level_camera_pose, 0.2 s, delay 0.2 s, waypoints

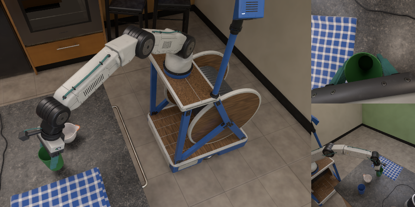R -374 840 433, -29 92 -25, -65 0 76, 72. Camera 938, 2 77 64, 100 -3 0
R406710358471592475435500576072

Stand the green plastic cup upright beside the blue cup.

R406708360471592475435500576069
